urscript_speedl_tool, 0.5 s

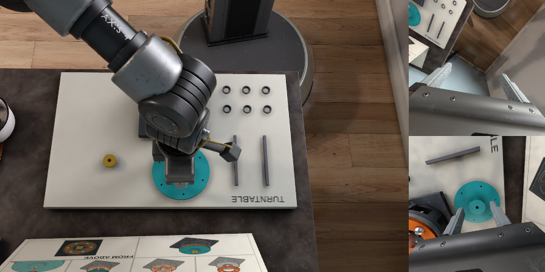R -18 763 239, 0 100 0, 2 0 -100, 58. L 381 461 305, 0 100 0, 92 0 38, 110. Camera 1564, 3 93 37, 100 -3 0

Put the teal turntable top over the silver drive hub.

speedl(in_tool([0.000, 0.000, 0.022, 0.00, 0.00, 0.00]), a=5) # right
rq_move(120) # right
speedl(in_tool([0.000, 0.000, 0.000, 0.00, 0.00, 0.00]), a=5) # left
rq_move(0) # left
